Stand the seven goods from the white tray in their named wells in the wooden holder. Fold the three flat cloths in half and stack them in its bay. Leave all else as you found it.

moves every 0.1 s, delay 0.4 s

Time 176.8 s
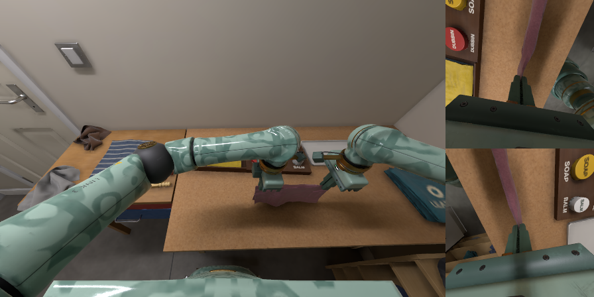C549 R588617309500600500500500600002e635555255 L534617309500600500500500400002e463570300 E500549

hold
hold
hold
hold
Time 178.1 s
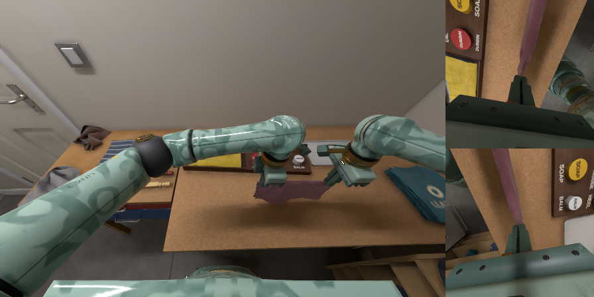C549 R588612309500600500500500600002e636553255 L534612309500600500500500400002e463566302 E500549

hold
R497499501500501499500 L496499501500501500500
R492499502 L492499502501501500500
R486499504501501500500 L486499505501501500500
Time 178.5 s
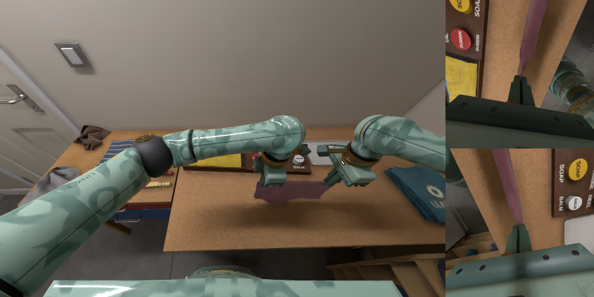C549 R588612309500600500500500600002e636553255 L534612309500600500500500400002e463566302 E500549

R480498506 L480499507501501500500
R474498508502500500500 L474498509
R469498510502500500500 L469497511502500500500
R466497511502501500500 L466497512502500500500e468502503
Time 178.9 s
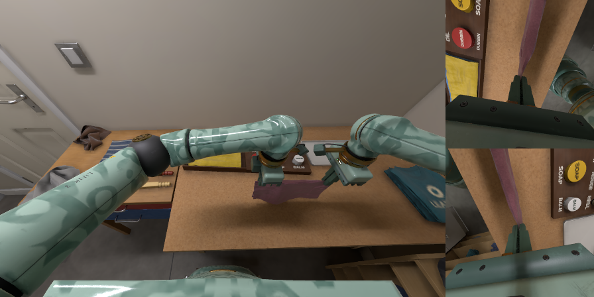C549 R585612310500600500501500600002e635553257 L532612310500600501499501400002e462566302 E500549

R465497510503501500500 L464498512502501501500e467503501
R464497511 L464498512502501501500
R464497511502501500500 L464498512502501500500
R464497511503501500500 L464498513502501500500
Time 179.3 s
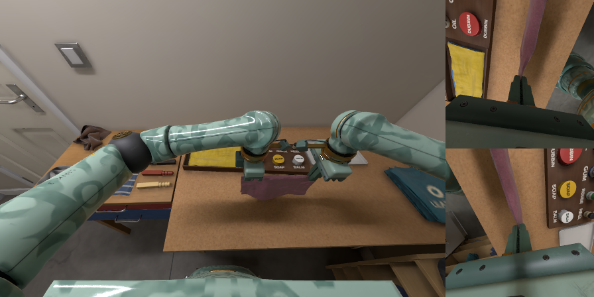C549 R574611314500600502502498600002e631557265 L520611314501600503499503400002e451566304 E500549

R464498511503500500500 L464498513502500501500
R465497511503500500500 L465497512502500501500e470503493
R465497511503501501500 L465497512503501500500
R464497511 L464498513
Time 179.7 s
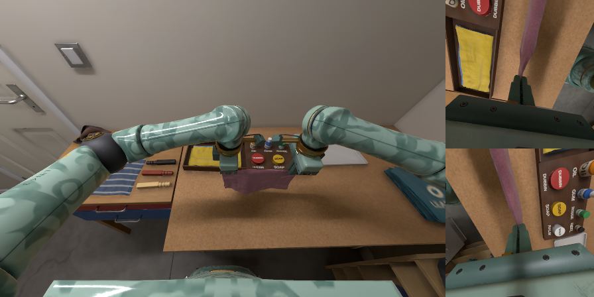C549 R558610319501600506503494600002e621560278 L504610320501600506497506400002e436567304 E500549

R464498510502501500500 L464498513502500501500
R465497511503501500500 L464498512502500501500
R466497512503500500500 L465498513503501500500
R470497515504500500500 L470497517504501500500
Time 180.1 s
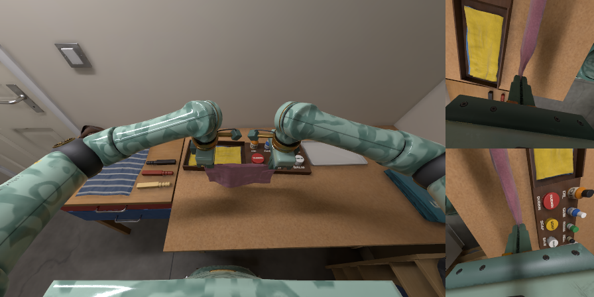C549 R542609324501600510504490599002e609562290 L488609326501600510496510401002e422568302 E500549

R476498520505501500500 L476498521504500500500
R485499526506500500500e481507506 L485499527505500500500e497508495
R493499532507500500500 L492499532507500500500
R497499536508500500500 L497499535508500500500
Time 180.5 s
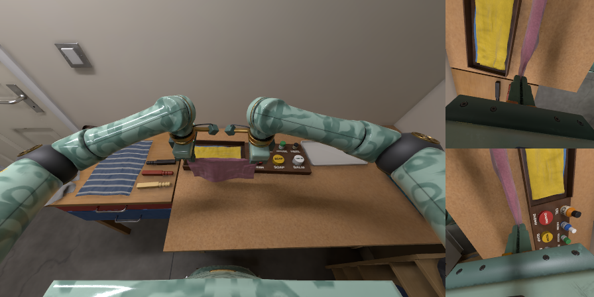C549 R527608329501599513504487599002e596561299 L473608332501599513495513401002e409568297 E500549

R499498537508500500500 L499498537509500500500
R500499538509500500500 L500499537509500500500
R500499538509500500500 L500499537509500500500
R500499538509500500500 L500499537509500499500
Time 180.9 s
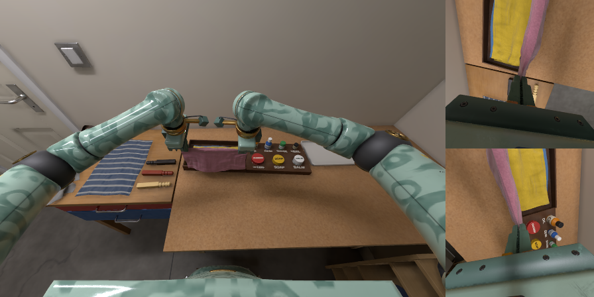C549 R521608342502598522505478598002e586563302 L467608344501598521495521402002e407570295 E500549

R501499538509500500500 L501499537509500499500
R502500537508499500500 L502499537509500499500
R503500538508499500500 L503499538508500500500
R503500538509500499500 L503500538508500500500
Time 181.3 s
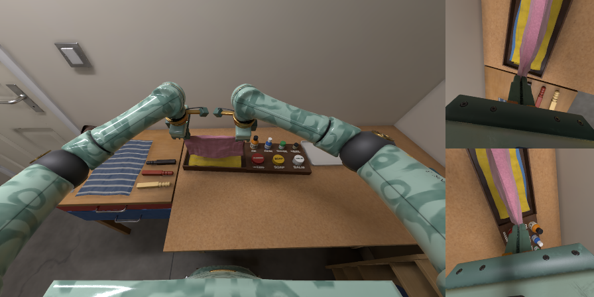C549 R520608358502594533505467594002e581564303 L466608361501594533495533406002e412572296 E500549

R503500537509500499500 L503499536509500499500
R503499534508500500500 L503499533508500499500
R503500531507500500500 L503500530507500500500
R503504524505500500500 L503503524506500500500
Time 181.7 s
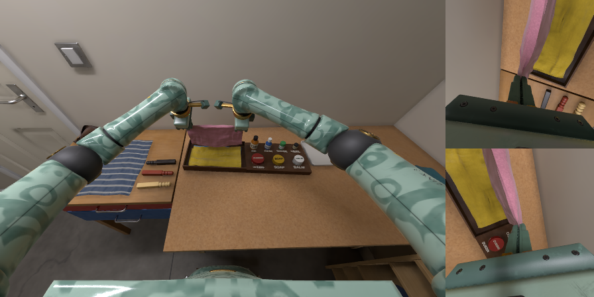C549 R520608375502590543504457590002e574564304 L466608378502590543495543410002e419572299 E500549

R502508517504500500500 L503507517504500500500
R502511510 L503511509503500500500
R502514504 L502513504
R501513501501500500500 L501513501
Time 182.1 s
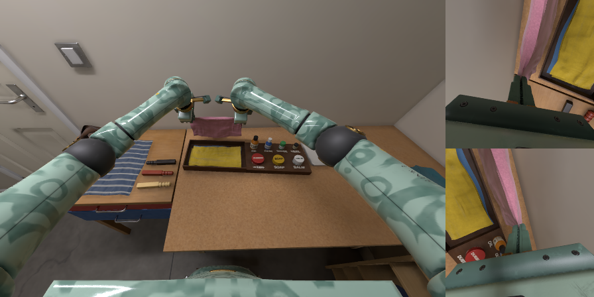C549 R521609389503585552504448585002e567563306 L467609392502585552495552415002e427569302 E500549

R501511500 L501510500
R500508500 L501507499
R500505500 L500505499500500499500
hold
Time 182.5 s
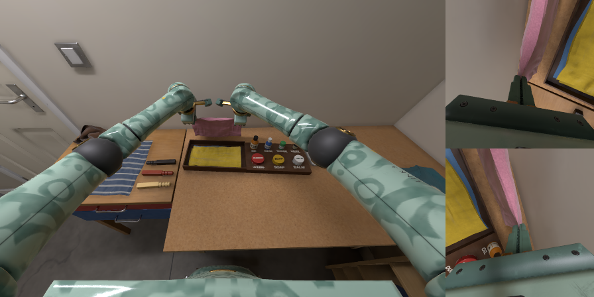C549 R521615393503584554504446584002e562564305 L467615396502584555496555416002e431570303 E500549

R501500499
hold
hold
hold
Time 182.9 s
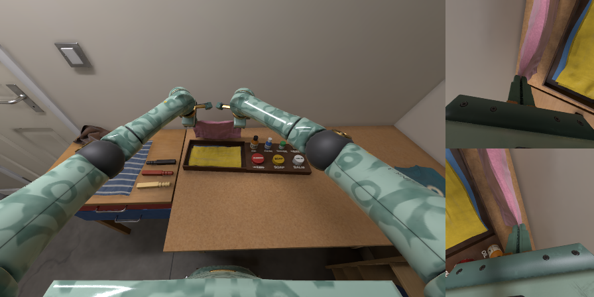C549 R521618393503584554504445584002e562565305 L467618396503584555496555416002e432571302 E500549

hold
hold
hold
hold
